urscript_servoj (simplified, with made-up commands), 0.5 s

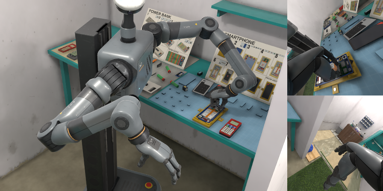R joints -36 55 63 136 83 -88 8, 351 -495 253, 0 0 -100, 100 0 0, 96, tips 17 -13 122, 29 106 123, 6 107 125, -18 107 121. L joints 84 55 -104 81 -62 94 23, 470 201 39, 0 1 -100, 98 -19 0, 8, tips 16 -29 123, 25 -63 125, 6 -45 63, -13 -42 57. Torso joints 666. Base. Camera 520 -1188 1026, -25 78 -57, 95 32 2
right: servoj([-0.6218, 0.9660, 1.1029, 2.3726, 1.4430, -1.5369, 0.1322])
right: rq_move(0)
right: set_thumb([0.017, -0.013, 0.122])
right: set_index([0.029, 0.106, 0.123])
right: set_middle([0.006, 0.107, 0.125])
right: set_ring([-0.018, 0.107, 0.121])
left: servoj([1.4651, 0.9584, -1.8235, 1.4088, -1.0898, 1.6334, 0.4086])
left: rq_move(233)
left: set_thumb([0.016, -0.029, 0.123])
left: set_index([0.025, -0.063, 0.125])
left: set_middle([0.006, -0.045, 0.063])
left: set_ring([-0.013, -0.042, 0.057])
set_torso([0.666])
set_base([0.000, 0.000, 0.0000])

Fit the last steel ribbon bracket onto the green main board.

right: servoj([-0.6213, 0.9674, 1.1013, 2.3720, 1.4423, -1.5362, 0.1331])
right: set_index([0.029, 0.106, 0.124])
left: servoj([1.4560, 0.9488, -1.8258, 1.3950, -1.0933, 1.6269, 0.4035])
left: rq_move(255)
left: set_thumb([0.018, -0.043, 0.120])
left: set_index([0.024, -0.051, 0.120])
left: set_ring([-0.013, -0.041, 0.057])
set_base([0.000, 0.000, 0.0002])
